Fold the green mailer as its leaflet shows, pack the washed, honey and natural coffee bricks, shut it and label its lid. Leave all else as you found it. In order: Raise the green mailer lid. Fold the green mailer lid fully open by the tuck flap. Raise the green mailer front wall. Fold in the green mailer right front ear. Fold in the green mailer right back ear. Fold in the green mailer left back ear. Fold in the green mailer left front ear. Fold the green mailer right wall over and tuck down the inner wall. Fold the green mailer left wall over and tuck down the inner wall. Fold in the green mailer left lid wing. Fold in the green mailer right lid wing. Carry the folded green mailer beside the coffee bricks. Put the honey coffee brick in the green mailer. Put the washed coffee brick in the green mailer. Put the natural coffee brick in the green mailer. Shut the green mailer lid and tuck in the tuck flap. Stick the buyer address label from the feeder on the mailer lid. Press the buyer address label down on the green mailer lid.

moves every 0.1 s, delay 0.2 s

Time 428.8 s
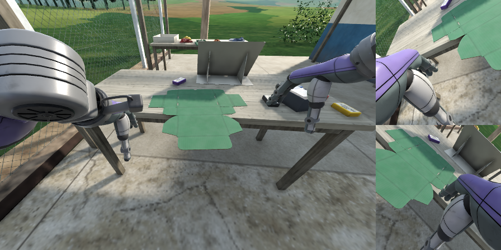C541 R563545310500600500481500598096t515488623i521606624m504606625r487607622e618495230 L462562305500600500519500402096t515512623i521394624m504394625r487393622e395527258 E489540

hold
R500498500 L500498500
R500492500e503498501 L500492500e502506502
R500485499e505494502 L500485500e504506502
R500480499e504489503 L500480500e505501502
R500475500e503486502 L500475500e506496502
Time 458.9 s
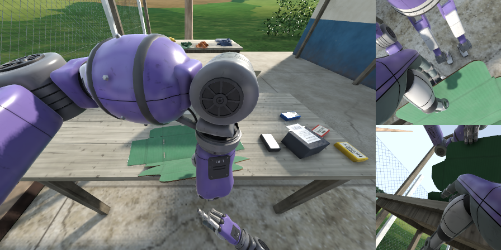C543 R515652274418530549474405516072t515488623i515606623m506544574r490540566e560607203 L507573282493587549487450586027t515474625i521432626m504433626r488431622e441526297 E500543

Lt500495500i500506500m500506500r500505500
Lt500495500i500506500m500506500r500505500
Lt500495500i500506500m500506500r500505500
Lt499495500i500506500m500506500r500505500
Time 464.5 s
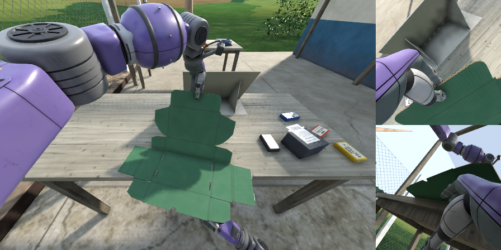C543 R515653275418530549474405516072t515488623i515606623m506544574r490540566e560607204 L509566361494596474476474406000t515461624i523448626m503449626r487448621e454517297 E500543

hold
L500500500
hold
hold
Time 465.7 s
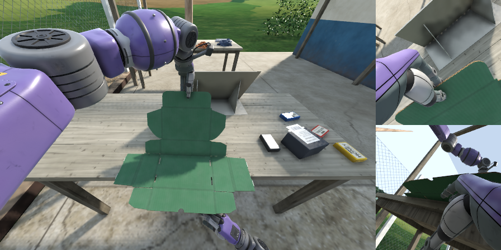C543 R515653275418530549474405516072t515488623i515606623m506544574r490540566e560607204 L501568366498596474492474404000t515461624i523448626m503448626r487448622e453519297 E500543

hold
L500500500t501479491i497513494
hold
hold
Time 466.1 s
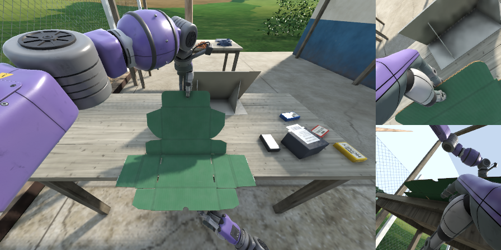C543 R515653275418530549474405516072t515488623i515606623m506544574r490540566e560607204 L501568368499596474497474404000t515461624i523448626m503448626r487448622e454519297 E500543

Lm501506497
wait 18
Lt500489496i500506497m501503498r501503499
Lt500501500i500501500m500501500r500501500
Li500499500m500499500r500499500
Lt500501500i500499500m500498500r500498500
Lt500501500i500498500m500497500r500497500
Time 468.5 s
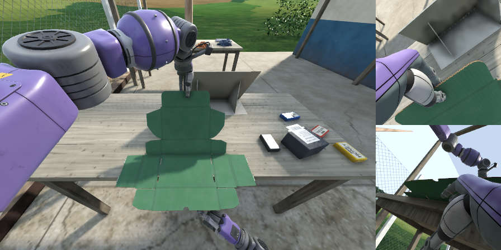C543 R515653275418530549474405516072t515488623i515606623m506544574r490540566e560607204 L501568368499596474497474404000t515463624i520447626m504448626r487448622e454519297 E500543

Lt500502500i500497500m500497500r500497500
Lt500509500i500489500m500490500r500491499
Lt500513499i500486499m500486499r500486500
Lt500517500i500483500m500486499r500482500
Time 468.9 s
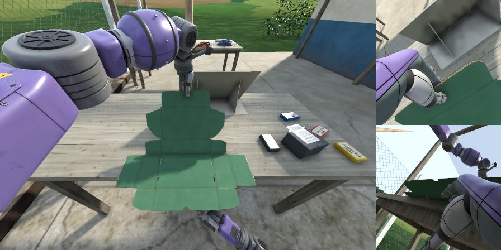C543 R515653275418530549474405516072t515488623i515606623m506544574r490540566e560607204 L501568368499597474497474404005t515464624i520445626m504445626r487444622e454519297 E500543

Lt500518500i501483500m500484500r500482500
Lt500518500i501482500m500482500r501487500
Lt500518500i501482500m500480500r501485500
Lt501518500i500482500m500481500r500481500
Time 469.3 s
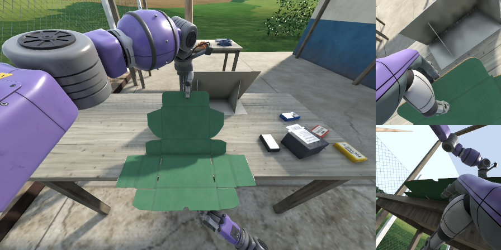C543 R515653275418530549474405516072t515488623i515606623m506544574r490540566e560607204 L501568368499597474497474404043t514483624i521425626m504426626r487424622e454519297 E500543

Lt501518500i500482500m500481500r500482499
Lt501515499i500484499m500483500r500481499
hold
Lt500504499
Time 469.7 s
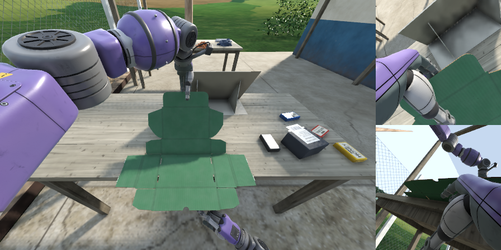C543 R515653275418530549474405516072t515488623i515606623m506544574r490540566e560607204 L501568368499597474497474404090t515506624i521400626m504402626r488403622e454519297 E500543

hold
R498500500 L500494500503500500500
R496499500 L500482500507500500500
R493498500500501499500 L499474496509502500500e480481495
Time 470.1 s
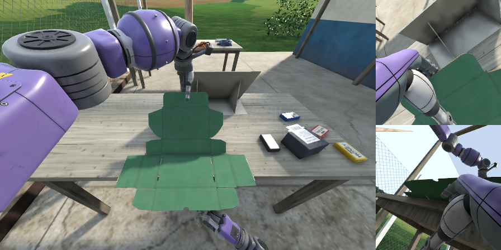C543 R515653275418530549474405516072t515488623i515606623m506544574r490540566e560607204 L501568368499597474497474403096t515512623i521396625m504394626r488394621e454519297 E500543

R493498500499502499500 L498474487510507500500e470479494
R493498500 L497481476507512499500e461485492
R493497500500501500500 L496489466504516499500e458491491
R492498500500501500500 L495496461502519499500e458494489
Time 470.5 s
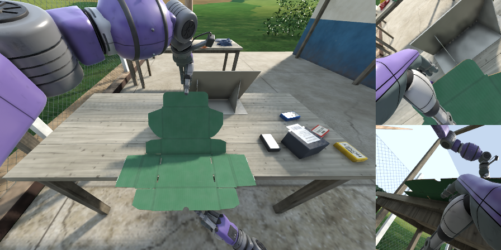C543 R513652275419532550473405517072t515488623i515606623m506544574r490540566e559607202 L500558365498599487490487401096t515512623i521396625m504394626r488394621e446512295 E500543

R493498500500502500500 L495499461500520499500
R493498500 L495503463500520499500
R493498500500501499500 L495507467500519499500
R492498500500501499500 L495512469500520499500
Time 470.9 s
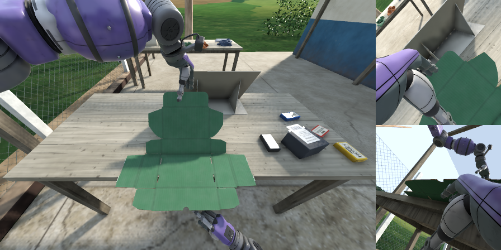C543 R510651275420531551474405517072t515488623i515606623m506544574r490540566e557607200 L498556349497600491464491407096t515512623i521396625m504394626r488394621e428509291 E500543

R493498500500502500500 L495515472500520499500
R493498500 L495518475501519499500
R493498500499501500500 L495522477501519498500e479514491
R493498500499501499500 L495524480500519498500
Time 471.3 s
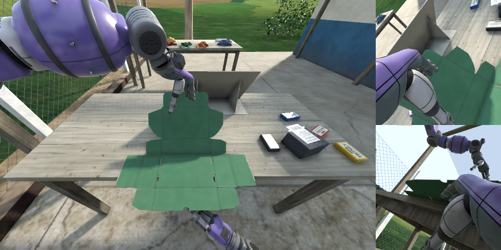C543 R506650275421532553474405518072t515488623i515606623m506544574r490540566e555607198 L496561336496600494439493421096t515512623i521396625m504394626r488394621e417514287 E500543

R493498500500502499500 L495527481500520499500
R493498500 L495527482501519499500
R493498500500501500500 L495527482501519498500
R492497499500501500500 L495527481500520498500
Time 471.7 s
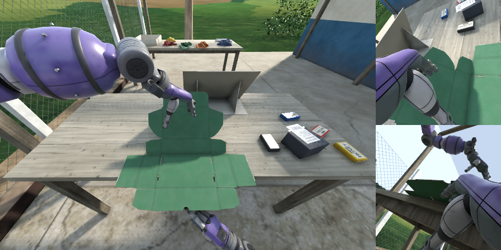C543 R503650275423533554473406519072t515488623i515606623m506544574r490540566e553606196 L494572328496600497419495442096t515512623i521396625m504394626r488394621e409520284 E500543

R492498499500502500500 L495528482501519498500
R493498500 L495532483501519498500
R493498501500501500500 L495538485501519499500e495520496
R493498500500501499500 L495545489500518499500e499522498
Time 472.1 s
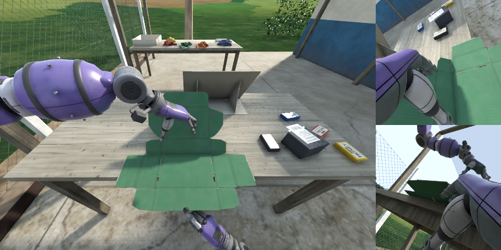C543 R500649275424533556473406520072t515488623i515606623m506544574r490540566e550606195 L492584320499600499406499467096t515512623i521396625m504394626r488394621e404529281 E500543

R493498500 L495551495500515500500e503526500
R493498500499501500500 L496554499500512500500e508530502
R493498500499502500500 L496556501500511500500e510530502
R494498499 L497543502501508500500e509522502
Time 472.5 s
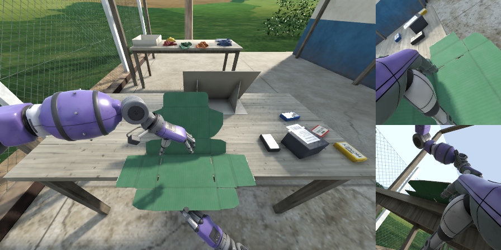C543 R497648275425534557473406520072t515488623i515606623m506544574r490540566e548605194 L490604316500600500400500490096t515512623i521396625m504394626r488394621e403539280 E500543

L499522501501504500500
hold
L500499500
hold
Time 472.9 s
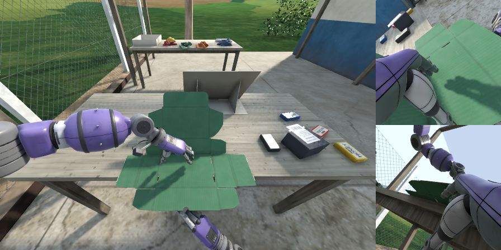C543 R495647275426534558473406521072t515488623i515606623m506544574r490540566e546605192 L489618317500600500400500500096t515512623i521396625m504394626r488394621e406549281 E500543

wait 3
Li499498499m500511500r500503501
Li497498499m500533492r500525500
Li495498499m502558467r501558480
Li495498499m503550452r502561454
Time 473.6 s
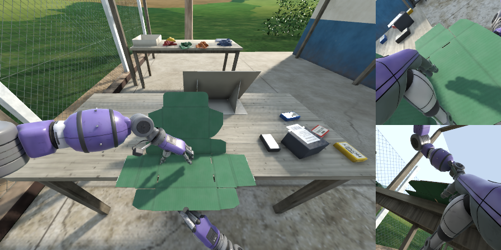C543 R496647275426534558473406521072t515488623i515606623m506544574r490540566e546605192 L489618317500600500400500500096t515512623i521396625m504400626r488395622e406549281 E500543

Lm503528459r502539447
Lr502511463
Lm500501493r500499487
Lr500500496
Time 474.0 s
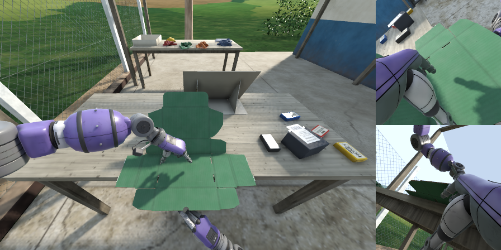C543 R496647275426534558473406521072t515488623i515606623m506544574r490540566e546605192 L489618317500600500400500500072t515512623i515395624m506456579r490460574e406549281 E500543

hold
hold
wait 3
R500499500 L500505500
L500511500
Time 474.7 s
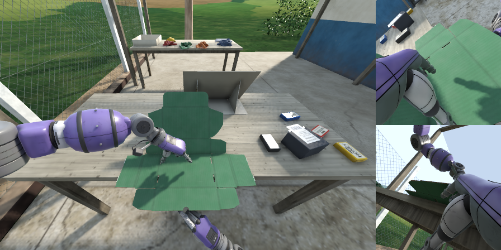C543 R496647275426534558473406521072t515488623i515606623m506544574r490540566e546605192 L489618317500600500400500500072t515512623i515395624m506456575r490460566e406549281 E500543

R500498499 L500514500
L500513500
R500498499 L500513500
R501496499 L499512500
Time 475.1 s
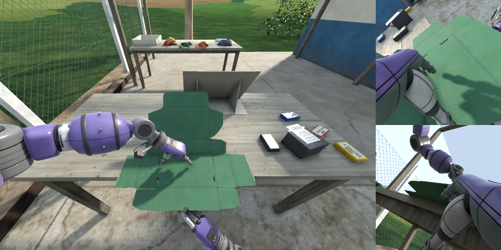C543 R496647275426534558473406521072t515488623i515606623m506544574r490540566e546605192 L489622317500600500400500500072t515512623i515395624m506456575r490460566e407551280 E500543

R502485497498499497500e511494485 L499508500
R503473495495499494500e519488473
R503467498492500490500e524484470
R504466502490500487500
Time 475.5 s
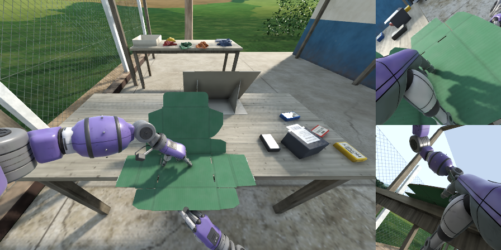C543 R496642274427538556470408523072t515488623i515605624m506544574r490540566e548604189 L489625317500600501400500500073t516513623i515394624m506456575r490460566e408553281 E500543

R504468506489500486500
R504471509489500486500i499505498 Lt499498501
R503476510491500487500i499505498
R503479511492500489500e542497520
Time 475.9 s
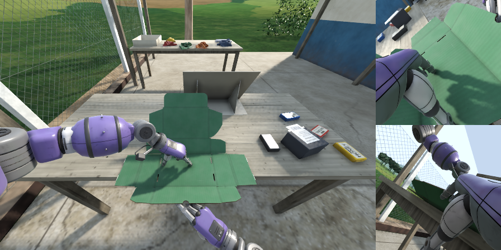C543 R498631274436560548453420537070t515488623i516603625m506544574r490540566e561598180 L489625317500600501400500500073t515514623i515394624m506456575r490460566e408553281 E500543

R502480512492500490500i500505498e516502515 Lt499497501
R501481516491500489500i500506498e485511508
R502483520490501486500 Li501500500
R503486524488502484500i499507497 L499507499t500497501
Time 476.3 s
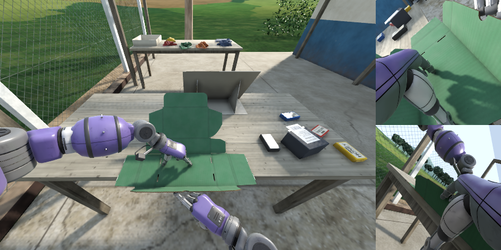C543 R499622278447575540440434545070t515488623i516603624m506544574r490540566e577596186 L489625317500600501400500500073t515513623i515394624m506456575r490460566e407553281 E500543

R503489526487502484500i498506497e473522539
R503496530489501487500e488519551 L499506499499500500500t501497501
R502503532491501490500i497504498e501513554
R501505522494501494500i497501499e503506535 Lt502497501
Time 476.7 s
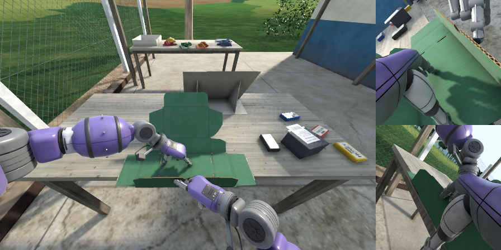C543 R501617287466590527428456554071t515488623i517604624m506544574r490540566e565604195 L489625317500600501400500500072t514513623i515395624m506456575r490460566e408553281 E500543

Ri496499500e501501513
Ri496497501 Li502499500
Ri496495502
Ri497493502 Lt502497501i502500500
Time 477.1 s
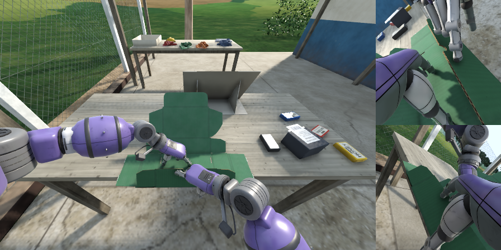C543 R501618293472594522426465557071t515488623i517605623m506544574r490540566e566607210 L489625317500600501400500499072t514513623i515395624m506456575r490460566e408553281 E500543

Ri497493502
Ri497493501 Lt503497501
Ri498494501
hold
